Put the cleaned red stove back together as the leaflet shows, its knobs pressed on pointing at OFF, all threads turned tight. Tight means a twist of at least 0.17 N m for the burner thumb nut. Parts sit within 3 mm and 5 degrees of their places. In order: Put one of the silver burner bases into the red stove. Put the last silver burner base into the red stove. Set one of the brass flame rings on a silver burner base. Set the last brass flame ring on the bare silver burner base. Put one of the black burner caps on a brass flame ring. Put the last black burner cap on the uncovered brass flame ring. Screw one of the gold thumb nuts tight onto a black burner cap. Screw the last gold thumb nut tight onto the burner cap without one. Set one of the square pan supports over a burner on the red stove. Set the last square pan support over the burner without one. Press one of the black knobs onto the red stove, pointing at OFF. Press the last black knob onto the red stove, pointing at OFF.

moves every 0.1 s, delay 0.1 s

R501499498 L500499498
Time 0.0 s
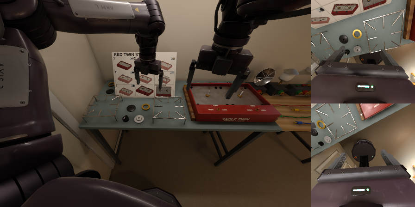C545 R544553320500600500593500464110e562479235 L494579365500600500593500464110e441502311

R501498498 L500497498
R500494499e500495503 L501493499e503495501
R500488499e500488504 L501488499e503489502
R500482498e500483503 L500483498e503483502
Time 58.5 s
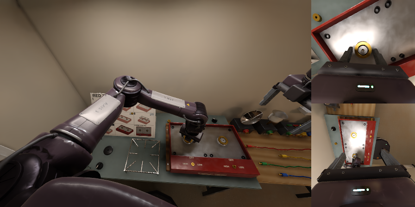C545 R605570309500600500509500400110e602494231 L553651331513597520584500446063e476557326

L466481501500496500500e471487509
L450489503499494500500e458491509
L440496504499491500500
L435500503498490501500
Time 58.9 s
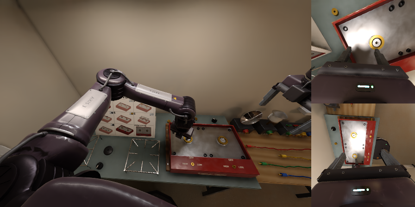C545 R605571309500600500509500400110e601494232 L539646332512597520587500451071e463552330

L434500502498489501500
L435500502498487501500e445498495
L435500502498486501500e446496491
L435499503498486501500e445496485
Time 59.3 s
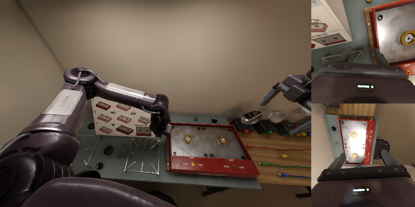C545 R605570309500600500509500400110e602494231 L508645333507598519595499469071e438551329

L435499503498485501500
L435500503497484501500
L435501502497483501500
L435500502497483501500
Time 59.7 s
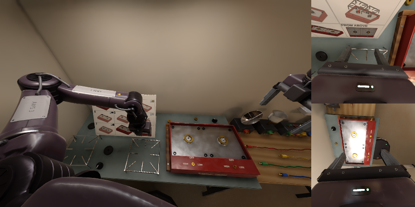C545 R605570309500600500509500400110e602494232 L479645335502599516600500492071e412550319

L436500502497483500500
L436499503498482500500
L436499502498482500500
L437500502497482500500
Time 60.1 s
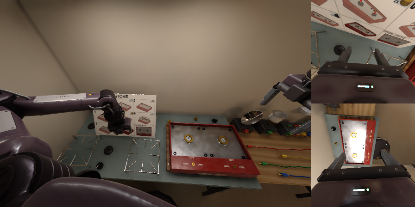C545 R605570309500600500509500400110e602494232 L451645336498599512598499519071e391552300

L437500502497482500500
L437499503498483500500
L437499503498483499500e489505465
L437499502498483499500e492506471
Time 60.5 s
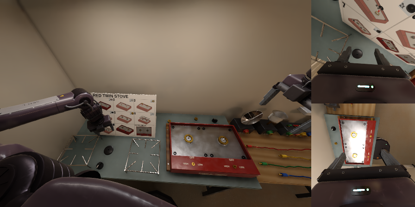C545 R605570309500600500509500400110e602494232 L426645337497600508591500542071e381553280

L437499502498484499500e495504479
L437500502498485499500e497502485
L439500503499485499500
L446499508499486500500
